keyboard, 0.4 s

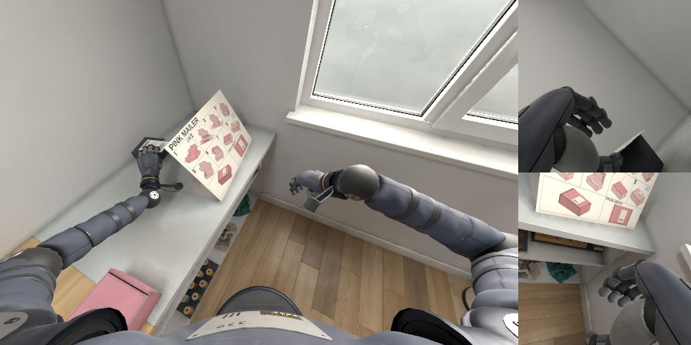R 136 479 294, 0 100 0, -51 0 86, 46, tips 15 16 124, 21 77 125, 4 77 125, -12 78 121, -28 80 109. L -444 535 549, -28 42 86, 3 90 -43, 34, tips 15 -23 125, 21 -71 125, 4 -71 125, -12 -72 121, -28 -74 109. Base. Head 0 50. Camera 632, 0 77 64, 100 0 0

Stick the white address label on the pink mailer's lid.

R> x1 L> a2 f17 w27
